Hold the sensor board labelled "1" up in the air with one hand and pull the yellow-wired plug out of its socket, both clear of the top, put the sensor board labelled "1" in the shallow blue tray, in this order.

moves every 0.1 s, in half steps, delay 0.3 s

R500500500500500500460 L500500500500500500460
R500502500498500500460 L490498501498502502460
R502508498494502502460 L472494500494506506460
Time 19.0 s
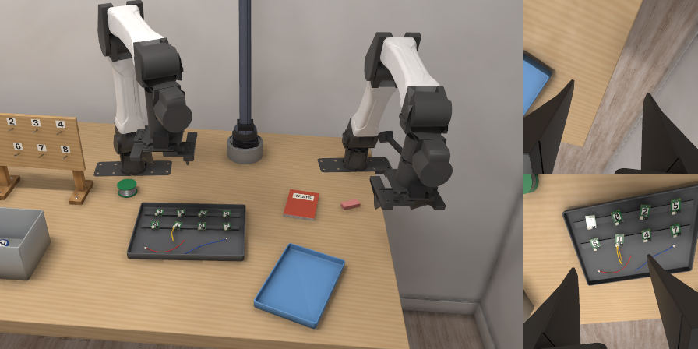C534 R456661499501600501600499508075 L577672478498600500600502508075

R504516496488504501476 L446488505489516509478
R508528494482506501500 L411480509483528515500
R510534493476508503500 L385472513479540523500
R513536489472510502500 L371462512472548526500
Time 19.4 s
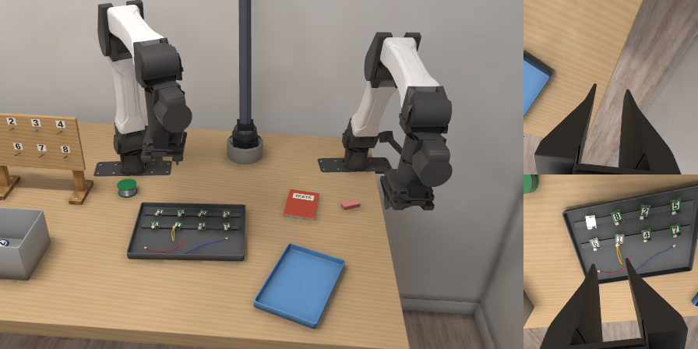C534 R456661499501600501600499508024 L576672478498600500600502507026

R513536483468512500500 L371460510470550530500
R513536477466514500500 L377464509470550530500
R512536475466514500500 L381470507472552532500
R510534475466514500500 L385472505472552532500
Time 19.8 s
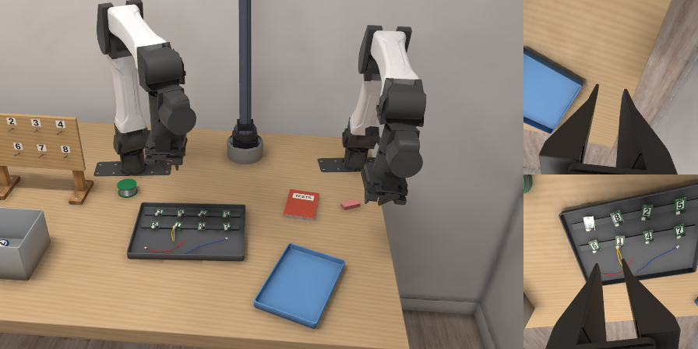C534 R457666499499600494600501506024 L561669480490599494599509489026

R512532475464514500500 L387474505470554532500
R510530475464514500500 L389472506470554532500
R510528475464514502500 L391470506470554532500
R510528473464516500500 L389468506470554532500
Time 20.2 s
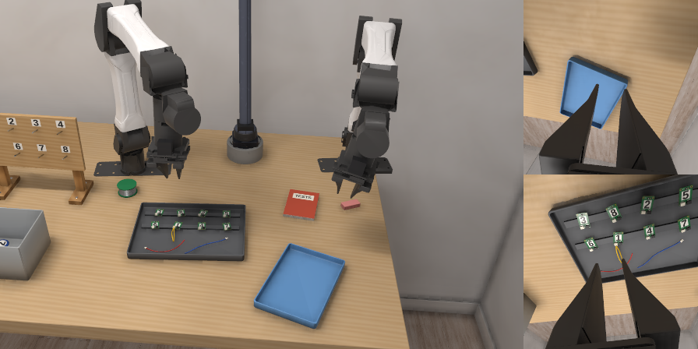C534 R458671498498599483600503501024 L547666482477597488593518467026

R510528473464516500500 L389466506470554534500
R508530472466516500500 L385468509470554534500
R508530474466516500500 L379466509470556534500
R508528472464516500500 L370464504470556534500
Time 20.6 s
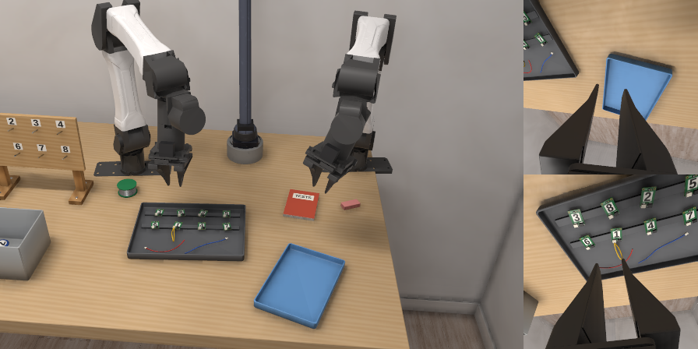C534 R459675497495596472600504496024 L534663483463592485581524446026

R508528472466514500500 L366464502470554532500
R506528472466514500500 L368464502470552532500
R506526472470512500500 L378462501472546530500
R504524472472512498500 L388462497474538527500
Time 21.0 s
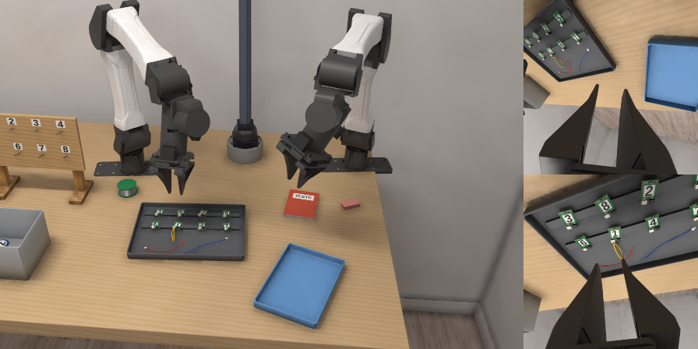C534 R459680495493592462600504491024 L519661485449585486563526427026

R499524476478510501500 L404466494479530523500
R495526478486508503500 L422474491485524519500
R493522482492504504500 L444484491
R493518486 L463490490
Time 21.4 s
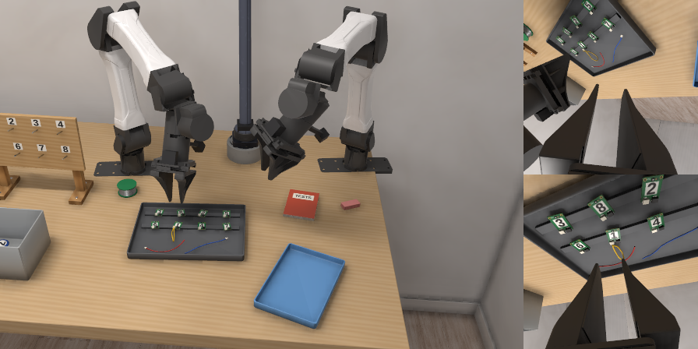C534 R459684493490588454599505487024 L505657487439578488547524415026

hold
L481494491496506506500
hold
hold
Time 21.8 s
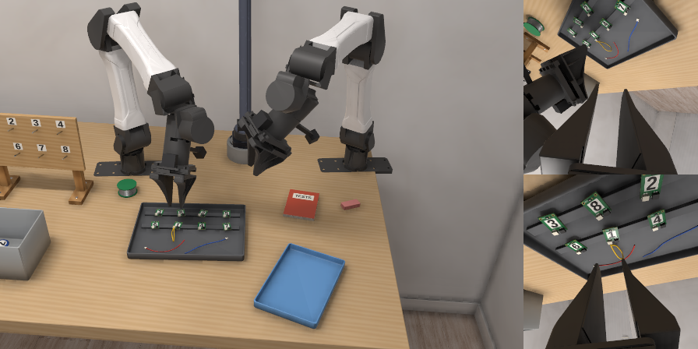C534 R459686491489587451599504485024 L500656487435576489541523412026

R492514498
R496522502502500502500
R500532504504500500500
R500546504506500500500
R500558502
R502560500
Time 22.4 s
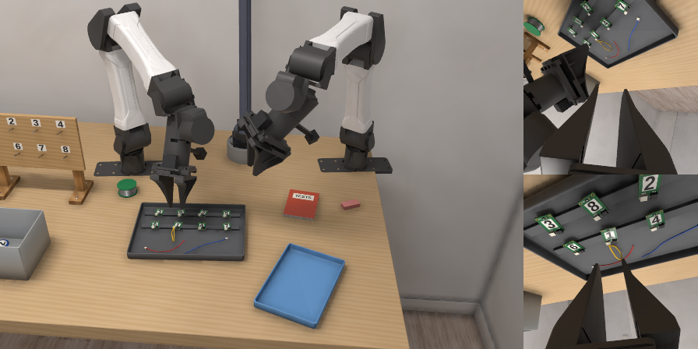C534 R459686491490587451599503485024 L500656487435575489541523412026

R502556498504502498500
R502544496502502496500
R504532494
hold
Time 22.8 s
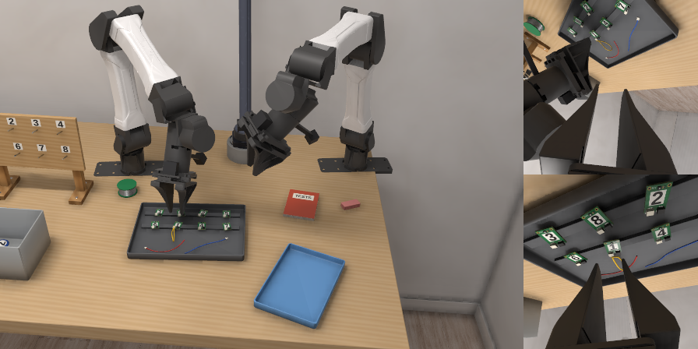C534 R459692492488588453599505485024 L500655487435575489541523412026

hold
hold
hold
hold
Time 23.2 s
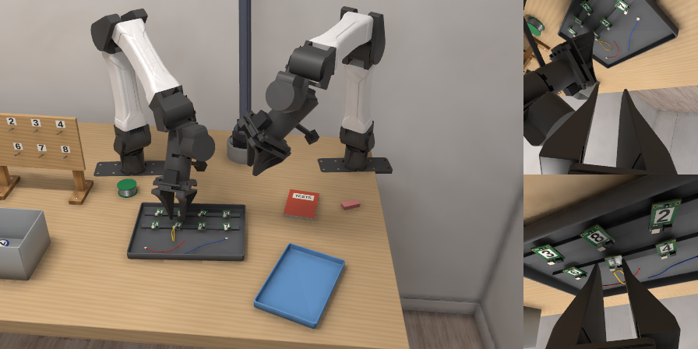C534 R459695491489588453599504485024 L500655487435575489541523412026

hold
R498518506502502502500
R498522508500502504500
R498524508
R498524508
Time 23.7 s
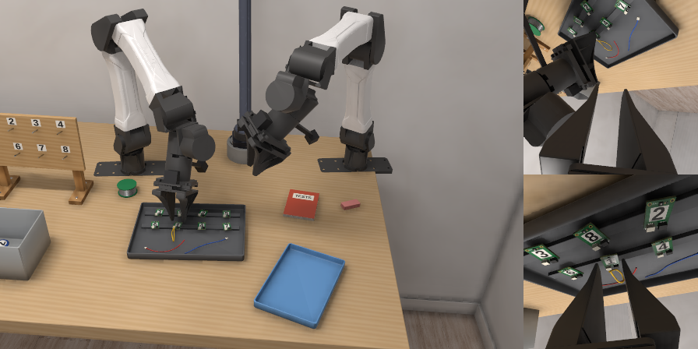C534 R460695491490587452599503485024 L500655487435575489541523412026

hold
hold
R500512500498502502500
hold
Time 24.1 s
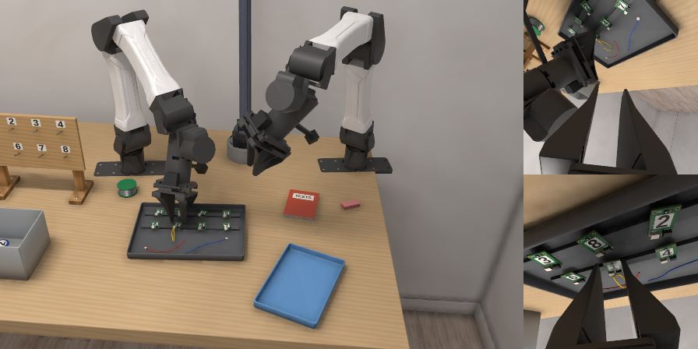C534 R460697492489588453599504485024 L500655487435575489541523412026

hold
R500512500498502502490
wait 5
R496512502500502502494
hold
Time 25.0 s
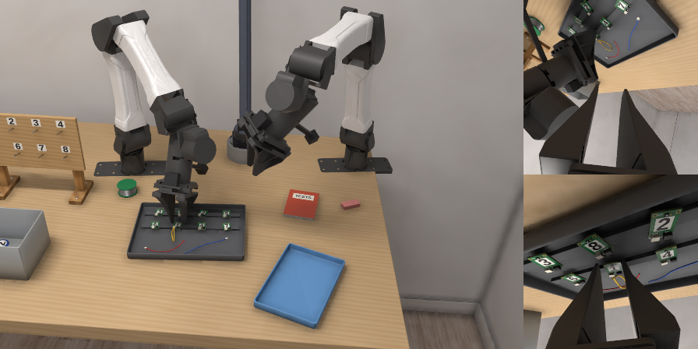C534 R460697492489587452599504484017 L500655487435575489541523412026

hold
R500488498498502500500 L488482491494504508500
R504466494496500498500 L493470490489504509500
R510448497494492496500 L495466490487508511500
R516434497494482494500 L494464492487512513500
R520432495489470489500 L496472498487516513500
R520440495487460487500 L500478502489518513500
R520454501487450487500 L500478504489520513500
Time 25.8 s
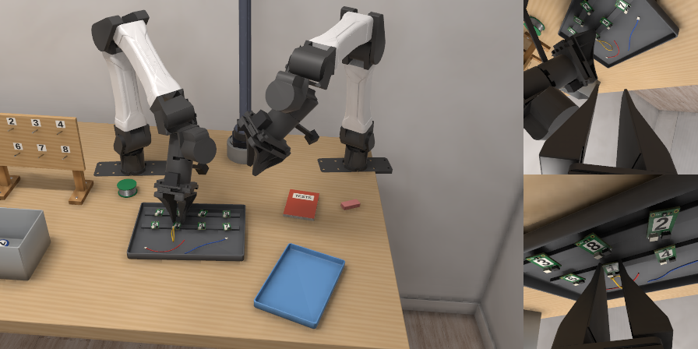C534 R460696492489587452599504484017 L500655486435575489541523411026

R522460501487446489500 L500478506487522513500
R522466501485442489500 L501478510489524513500
R524470501485440489500 L503480516491524514500
R526468500483440489500 L503480516491524514500
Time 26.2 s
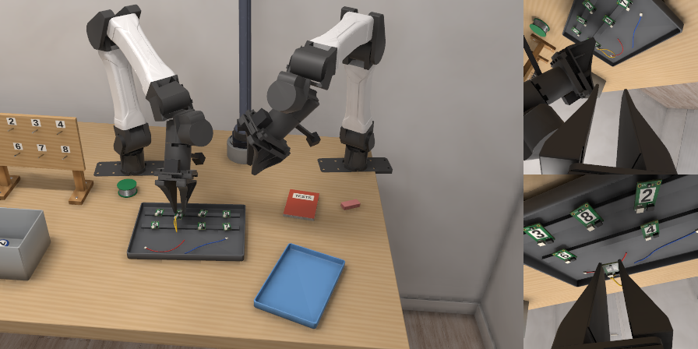C534 R462687491500584446600498497017 L500654486432573491535522409026

R528468496483440487500 L503480516491524514500
R530468496481438487500 L497478512489524515500
R532468496481438487500 L492478508487526515500
R534470496481438487500 L490490505489526515500
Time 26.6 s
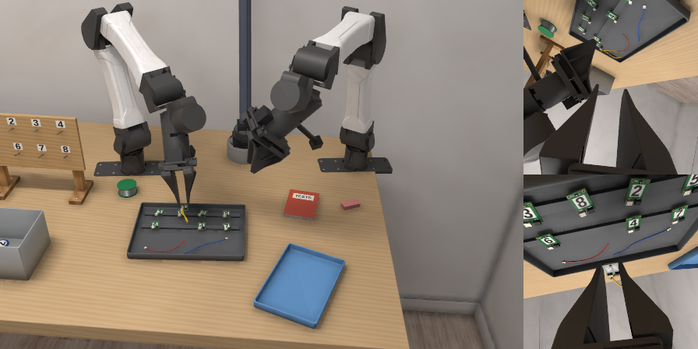C534 R464683491516581443598494519017 L500653486429570494526519405026

R536470498481438487500 L488502503491524514500
R538472498481438487500 L488508503491524514500
R538470498479438487500 L488512503493524514500
R542466494479438485500 L490514501491524514500
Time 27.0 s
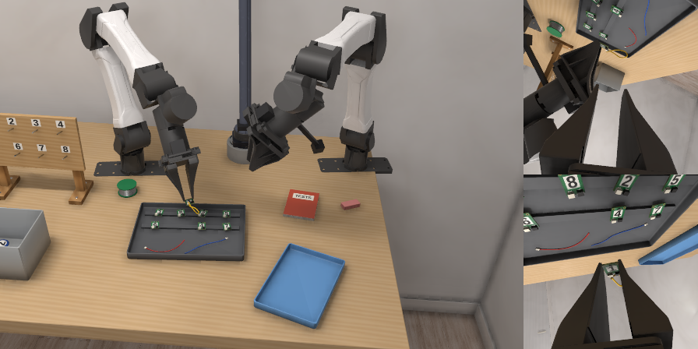C534 R468679490533575443590492542017 L499652487425566498517516403026

R547460491477438485500 L490514501491524514500
R549458491477438483500 L488514499491524514500
R551456491477438483500 L488516499491524514500
R551456491475438483500 L486516499491524514500
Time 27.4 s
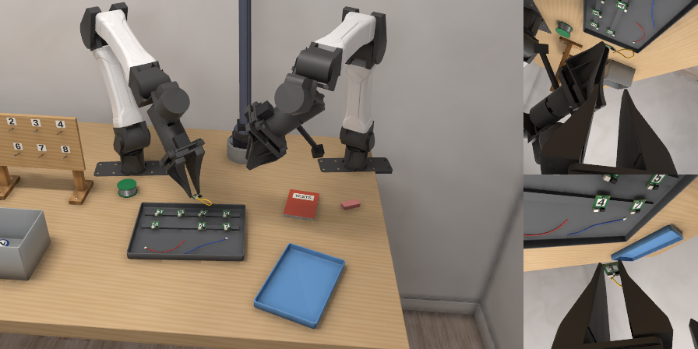C534 R472675490549570448578491562017 L498652487422563502508513401026

R551454489475438483500 L486520499493524514500
R553450489475438483500 L486522499493524514500
R553450489475438483500 L488524501493524514500
R550454495477440483500 L492526508495522512500
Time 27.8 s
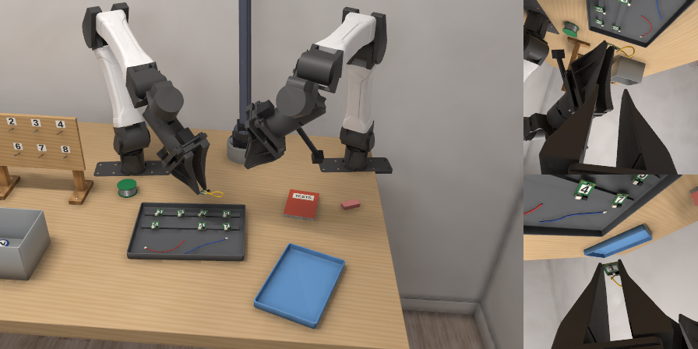C534 R476673490564564457561492579017 L497652488420560506498508400026

R548460501481442485500 L495526512499522510500
R548464507485446485500 L495526512500520508500
R546468509487452487500 L494524508500516508500
R540472508489460489500 L492524506500512504500
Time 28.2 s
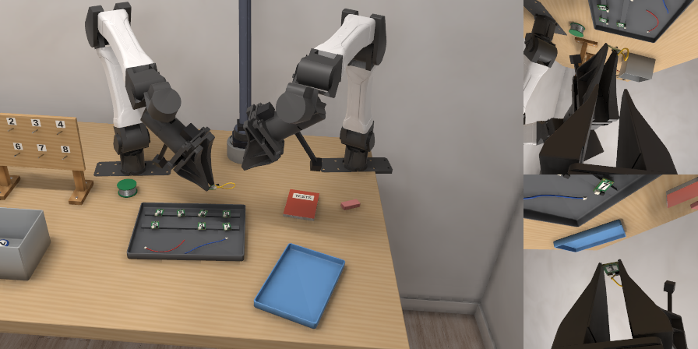C534 R481669489576558469541495591017 L496653488418557511490505401026

R530478508 L490524503500508502500
L490522501
R514486505498486496500 L490522499
R510488503 L492520498502502500500
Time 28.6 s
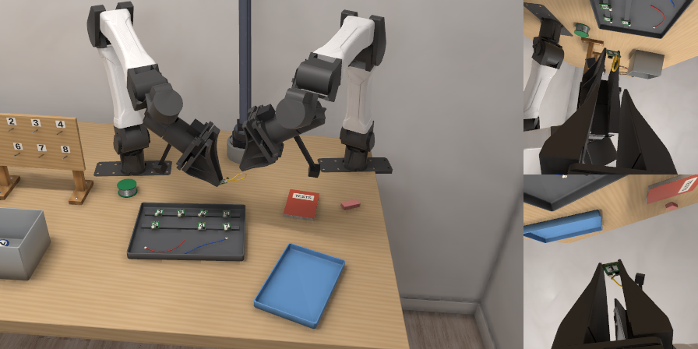C534 R486666490583552481523499597017 L496654488417555515483501401026

L492520498
hold
hold
L488522505506502500490
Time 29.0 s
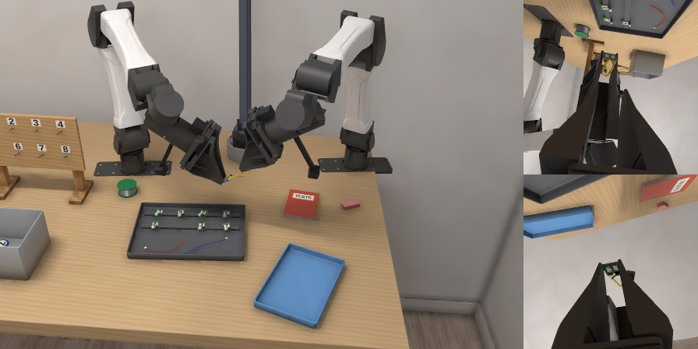C534 R487666491585551485518500598017 L495654488418555515483501402026

L483526511508502502500
L477534513510504507500
L475542515511504511500
L480544507511504517500
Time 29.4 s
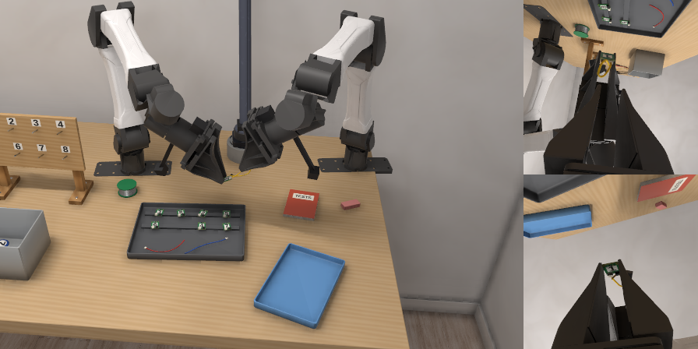C534 R487665491585551485517500599017 L495654488417554515483500402016

L488544499509504519500
L494538496507504518500
L496532494505504518500
L498524492
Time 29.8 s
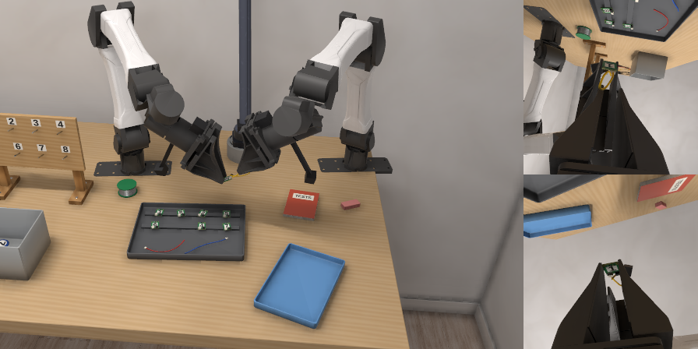C534 R487665491585551485517500599017 L493659490416552517482503402016

L498522494
hold
L496514498
L498514498
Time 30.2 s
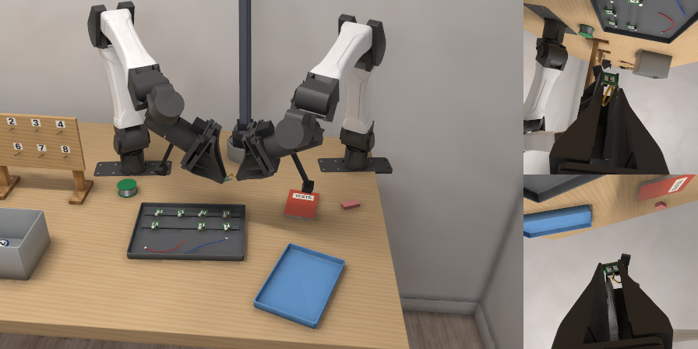C534 R487665491585551485517500599017 L494662489414547518481504402016

hold
hold
L492514508506504502500
L483514513
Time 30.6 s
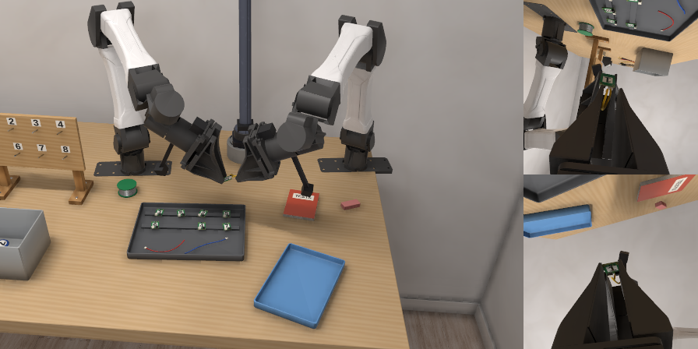C534 R487665491585551485517500599017 L493662489413545519481503402016

L481520511506502498500
L482526507502500494500
L484530505503498490500
L486534503501496488500
L488534499
L490534497501494488500
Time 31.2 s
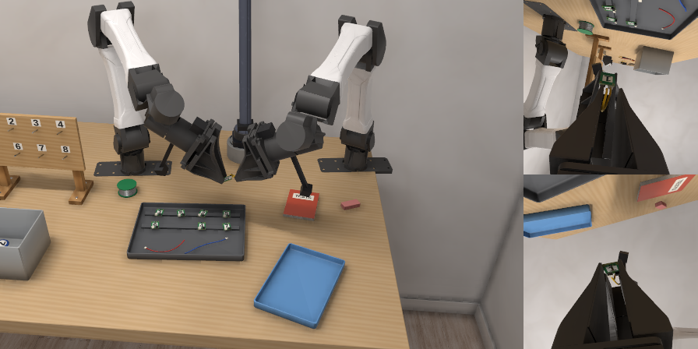C534 R487665491585551485517500599017 L491662490413545520479503402016

L492532498
L494530498
hold
R506490498498496498500 L494526498500498494500
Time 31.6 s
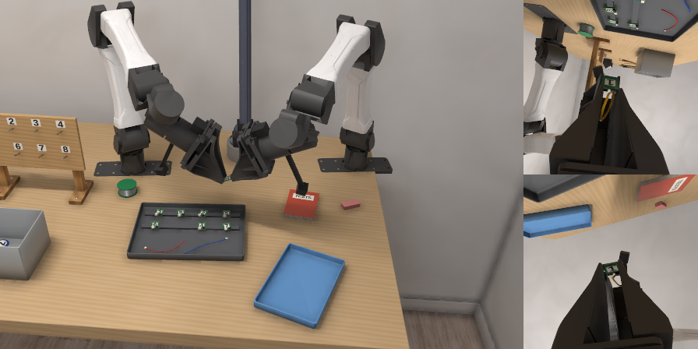C534 R487665491585551485517500599017 L490663491414547519480503402016

hold
hold
L496524498500498494484
hold
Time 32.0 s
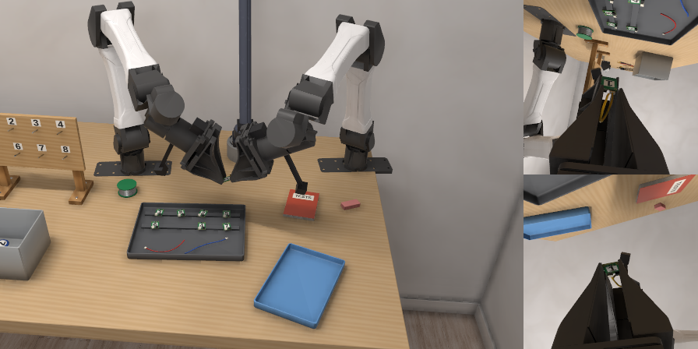C534 R487666491585552486517500599017 L489663491414549518481503402016

L496524498
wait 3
R504496496500500502500 L504496496498500500500
R502504498504504506500 L510472495496498504500
R500510496504506508500 L516464493
R500514496505508510500 L521460491
R496518496507508512500 L523458491494498504500
R492522498509510515500 L527454490
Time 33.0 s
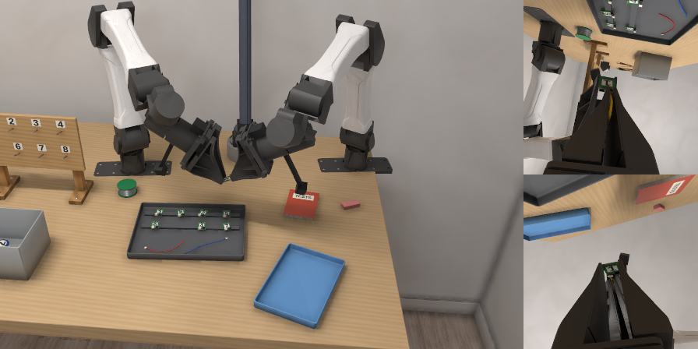C534 R487666491584552486516499599017 L490663490414549517482503402004

R488528499511510517500 L529452486492496506500
R482536503515512519500 L531452486
R478542507517512523500 L533450484492494504500
R473546508519514525500 L535450482
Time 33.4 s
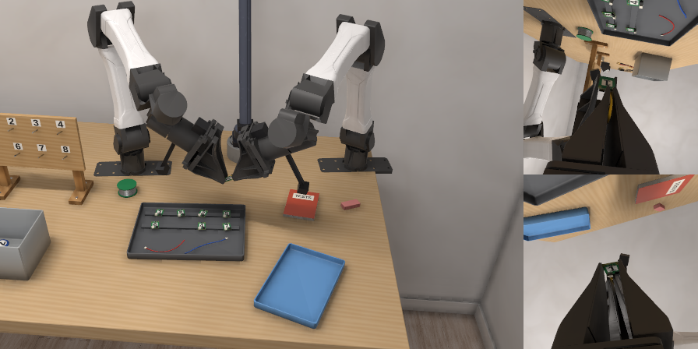C534 R488666491584552486517499599017 L491663490415549517482503402004

R475540509
hold
hold
R496508502
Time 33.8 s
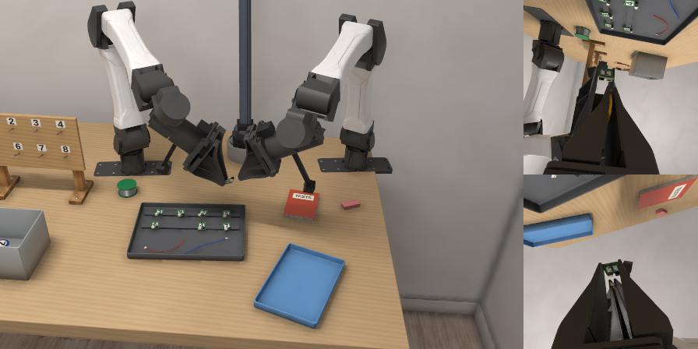C534 R487669492580558486520496598017 L495661488414549514485502401004

L504474502
L504472500494500504500
L502472500
hold
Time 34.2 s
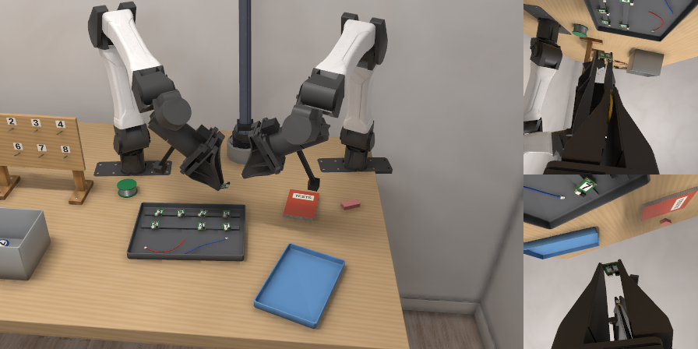C534 R486671492578561485523495597017 L496660488414549514485502401004

R500504500 L504474502
R498500492502498500500 L512486507500500504500
R501496476500498500500 L521498513504502502500
R523498445498502504500 L541508512504502500500
R551498417496506508500 L561520514504502496500
R572502398497510516500 L579534515501502488500
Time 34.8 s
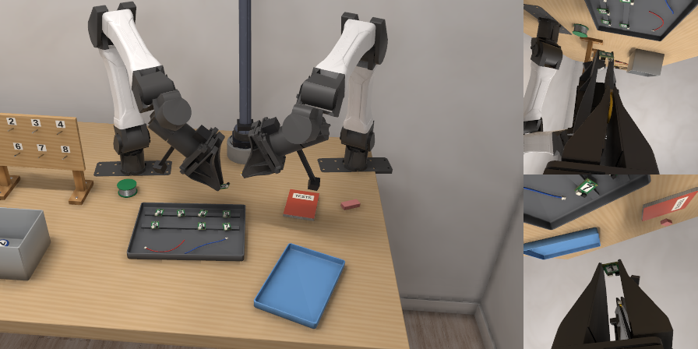C534 R485671492578561485523494597017 L496659488414549514485501401004

R582514393499514524500 L589544513497502480500
R586522395500518528500 L591548517496502474500
R584528403500520530500 L591552519492504469500
R575534412502520532500 L593556521492504467500
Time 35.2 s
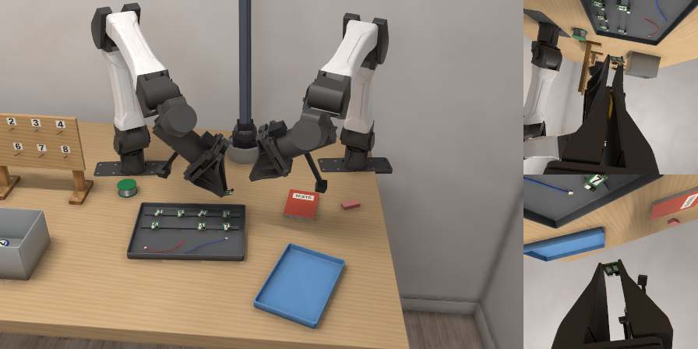C534 R490672483575564485524495597017 L503663487415551514486503401004

R569538420504522532500 L591560521490504465500
R564540426504520532500 L587562513486504465500
R560542429504520530500 L582564505484504465500
R558544435504518530500 L578564501482504465500
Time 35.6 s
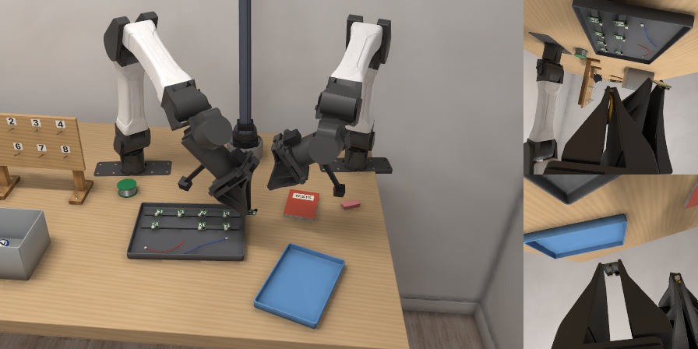C534 R503674470568571480529499596017 L513669488421559513486503401004

R552548441506518528500 L576568498484504465500
R547554449506516526500 L572576500488504467500
R539558458507514524500 L564582500490504469500
R528564468507512522500 L548578499490504473500
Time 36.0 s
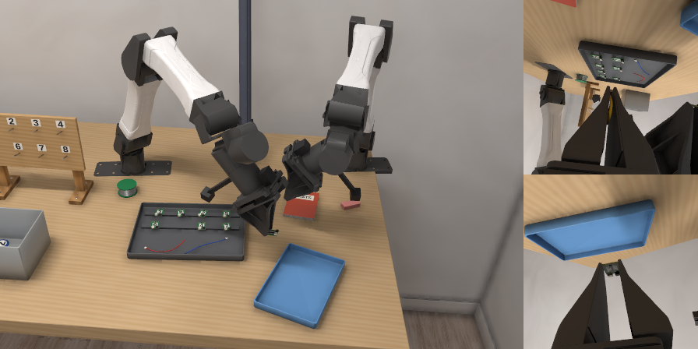C534 R514677459559577476536502593017 L522678490430570512485502401004

R519568477507510520500 L532572498491506477500
R511570487 L520560497
R504570492 L512548495495502488500
R502558498
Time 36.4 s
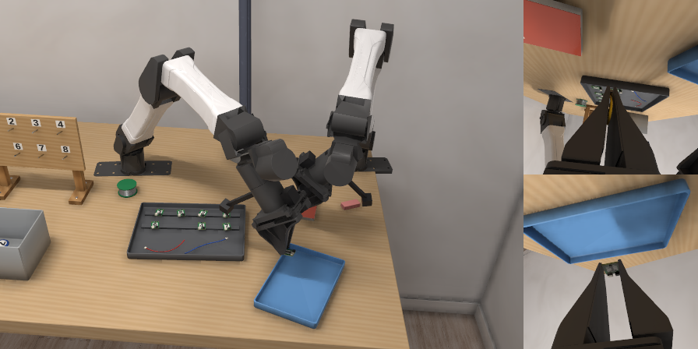C534 R521683451552581473540505592017 L530687491439578512484503401004

R502542500
L504522498
hold
hold
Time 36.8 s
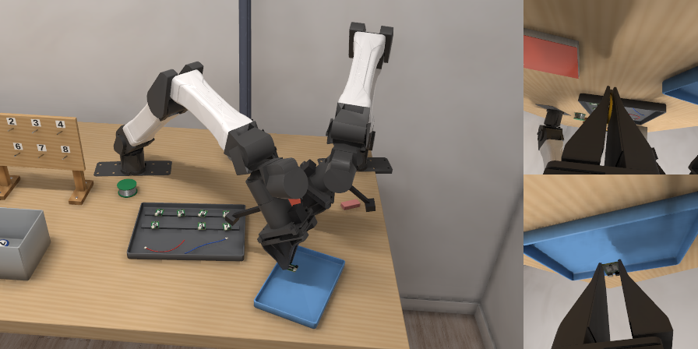C534 R521690450547584474542505591017 L531692491442581510484501401004

hold
R498532500504502502500 L504524504502502494500
R494544500508502500500 L504532506
R492556498508500500500 L504542506
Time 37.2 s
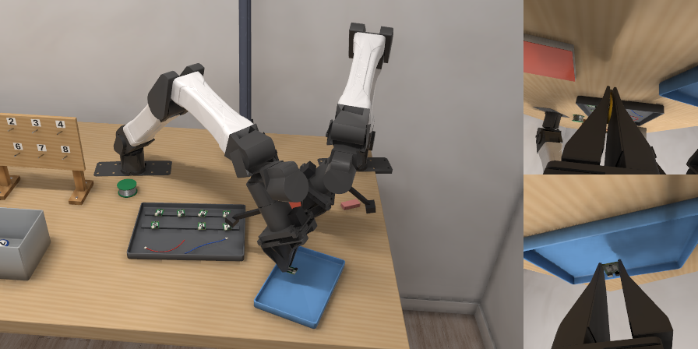C534 R521690450547584474542505591017 L531692490442581509484500401004

R492566498506498502500 L504552506
R494572502508496502500 L504552504500504496500
R494570502 L504550502
R496560500 L504542500
R496548498 L502534498
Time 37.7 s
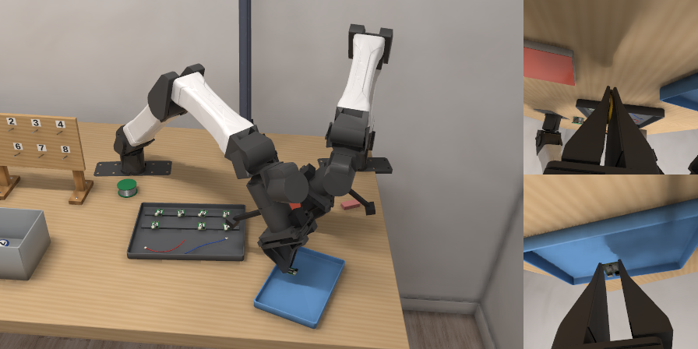C534 R521692449547584474542505591017 L531695491443581510483501401004

hold
hold
hold
hold
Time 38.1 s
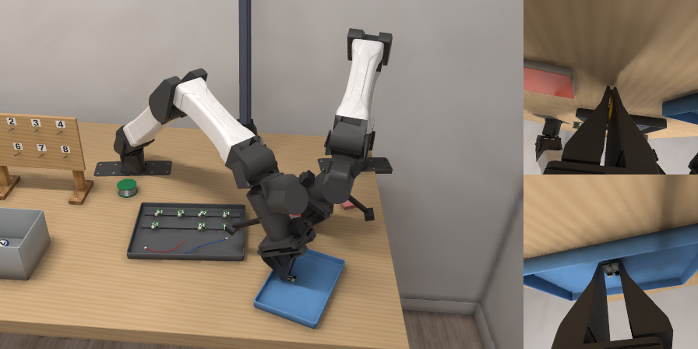C534 R521697450547585476541504591017 L532699491443582511483501401004

hold
R494532500 L500500500500500500500
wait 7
R494532502504498502510 L500500500500500500524
R494532502504498502508
hold
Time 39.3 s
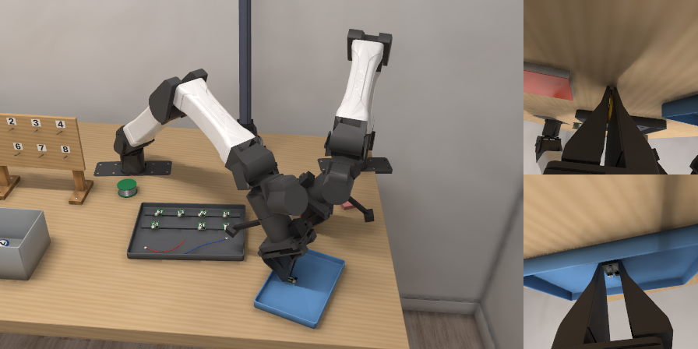C534 R521697449547585475541504591017 L532699491443581510483501401004

hold
hold
hold
hold
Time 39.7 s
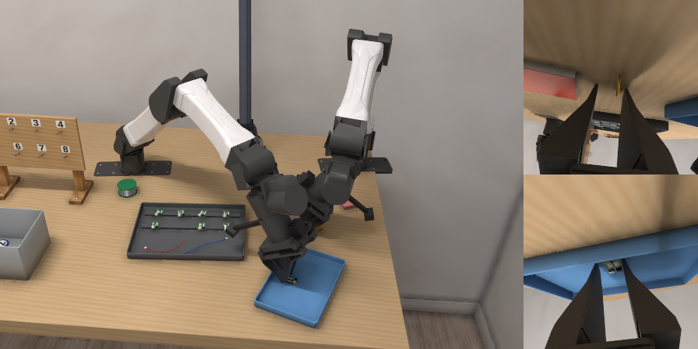C534 R521697449548584475541504591025 L532699492443581512483502401027

hold
hold
hold
hold
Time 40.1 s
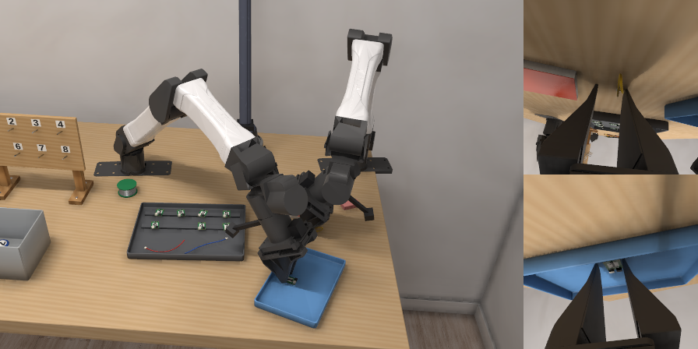C534 R521697449548584475541504591025 L532699492443581512483502401027

hold
hold
R496498498502498500500 L498486492494502498500
R496466498500498498500 L501470490
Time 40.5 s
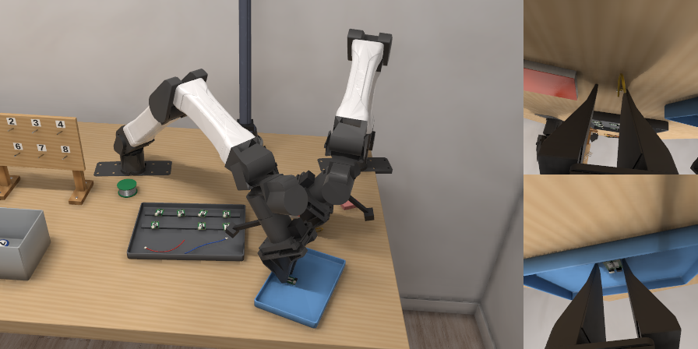C534 R521697449548584475541504591025 L532699492443581512483502401027

R490448507 L505454490492500498500
R481432517498500496500 L513434491492498498500
R474406529493498490500 L516410497
R472380534485498483500 L518392507
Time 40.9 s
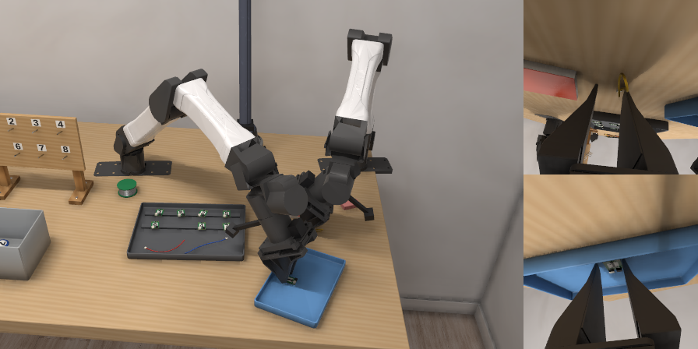C534 R521697449548584475541504591025 L532698492443581512483503401028

R467376542481498479500 L523390519
R470386538477498477500 L526398530498500498500
R476410529479498479500 L522416535502500500500
R481440521 L514434537504500504500
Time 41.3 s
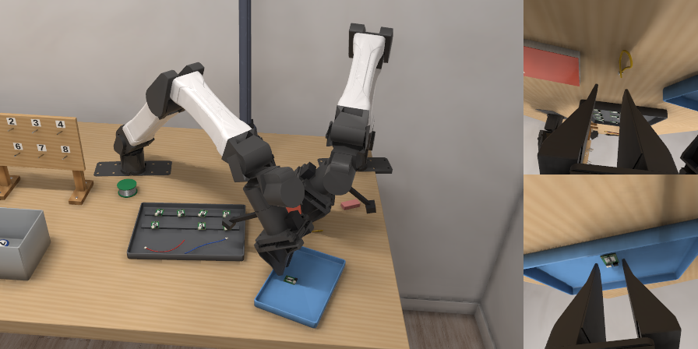C534 R517690453548584475541504591025 L532690491443582509484500401028

R489464511489496489500
L503468520
L497474510502502506500
L496478504
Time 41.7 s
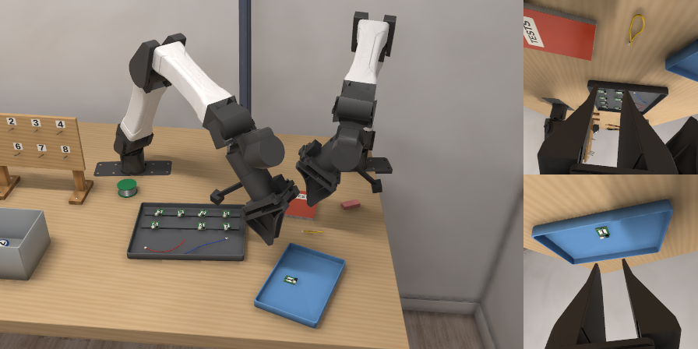C534 R513678458554578469541508591025 L535680495443582509484500401028

L496480500498502506500
hold
hold
hold
